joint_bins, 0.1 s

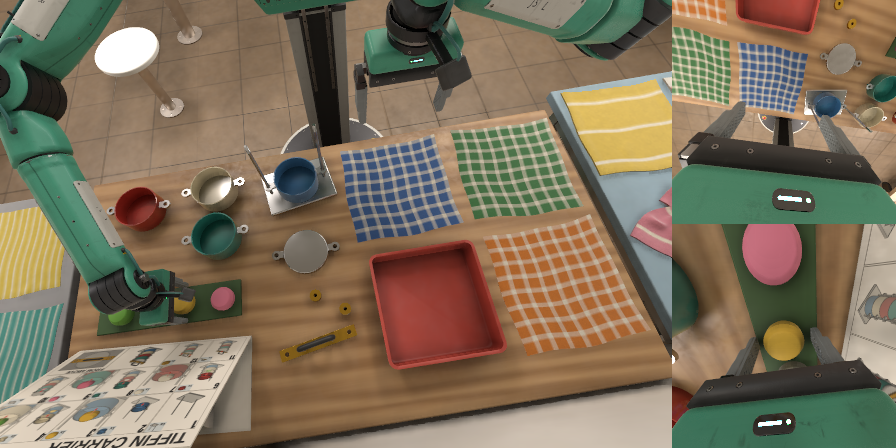R joints 70 46 -100 63 -92 62 -72, 668 -438 20, 0 0 -100, 100 1 0, 76. L joints 77 28 -61 114 88 -115 82, 492 94 378, 0 0 -100, 0 -100 0, 110. Torso joints 743. Base. Camera 816 -29 763, -36 -1 -93, 14 99 -6

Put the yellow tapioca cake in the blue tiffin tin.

128 128 128 128 128 128 128 169 128 128 128 128 128 128 128 255 128 128 128 128
